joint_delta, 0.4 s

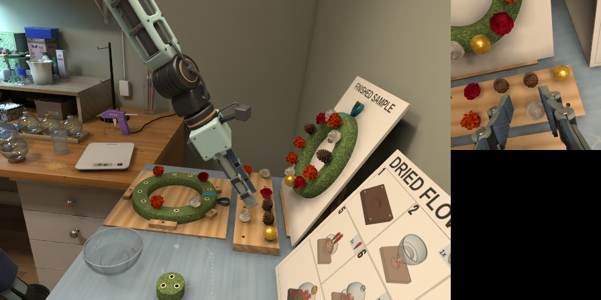R joints -9 42 -16 108 -45 -1 -117, 651 -82 70, 53 -18 -83, -31 -95 0, 40. Torso joints 395. Camera 415 -603 410, 30 87 -40, 95 -29 7

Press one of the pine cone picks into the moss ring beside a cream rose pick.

R584545581404487560495500
